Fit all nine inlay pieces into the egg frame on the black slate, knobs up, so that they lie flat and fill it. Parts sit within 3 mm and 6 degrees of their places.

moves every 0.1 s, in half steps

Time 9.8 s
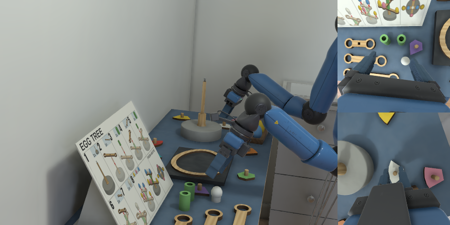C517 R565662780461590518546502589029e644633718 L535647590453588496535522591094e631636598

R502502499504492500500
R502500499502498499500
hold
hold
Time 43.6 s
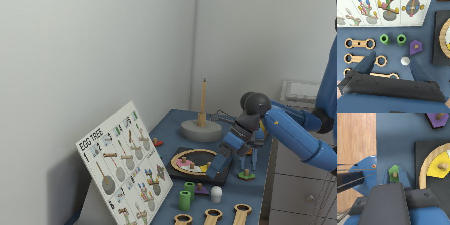C517 R570666641495587451401500510028e645635696 L535647590453588496535522591094e631636598

R500514500
R500508500
hold
hold
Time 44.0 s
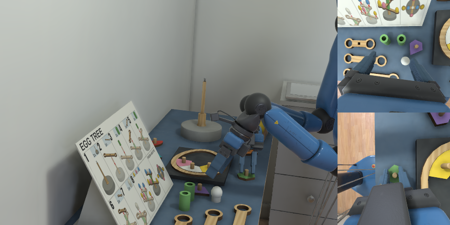C517 R570668641495587451401500510028e646635696 L535647590453588496535522591094e631636598

R500500500
hold
R500500500500500500472
hold
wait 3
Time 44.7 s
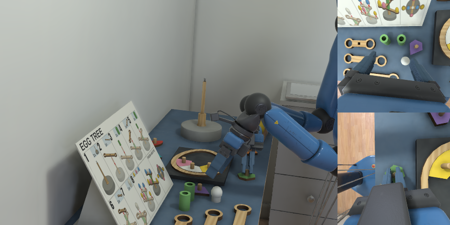C517 R570668641495587451401500510013e646635696 L535647590453588496535522591094e631636598

hold
R500498500
R500486500
R498472501498502501500
R490454503498514501500
